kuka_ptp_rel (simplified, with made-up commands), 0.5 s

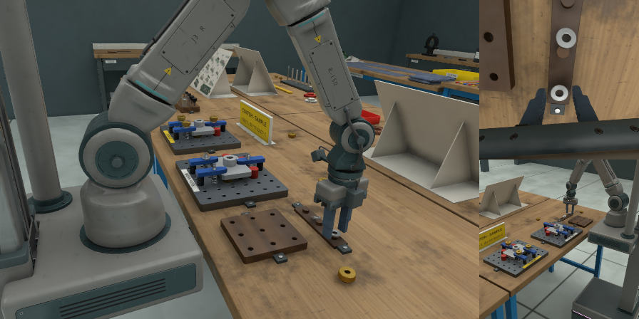R joints 9 32 -6 119 7 29 -117, 483 -104 32, 0 0 -100, 99 12 0, 37. Torso joints 541. Base. Camera 10 -590 460, 40 83 -39, 91 -42 3

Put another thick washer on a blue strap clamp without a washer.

PTP_REL {A1 0.07, A2 0.29, A3 0.08, A4 -0.08, A5 -0.01, A6 -0.17, A7 -0.02}
GRIP(0.4)
